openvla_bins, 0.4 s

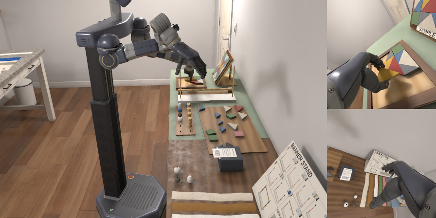R 113 -150 1313, 7 89 45, 92 11 -37, 96, tips 15 -12 123, 21 106 124, 4 106 125, -13 107 122, -28 104 102. L 220 -252 2523, 4 78 62, 1 62 -78, 38, tips 15 -20 124, 24 -72 125, 6 -73 125, -10 -43 56, -22 -41 51. Base. Camera 1009, -4 -89 -46

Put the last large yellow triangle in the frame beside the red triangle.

128 128 128 128 128 128 255 128 128 128 128 128 128 128 128 128 128 128 128 128 128 128 128 130 129 129 131 130 60 128 128 128 128 128 128 128 128 128 128 128 128 128 128 128 128 128 128
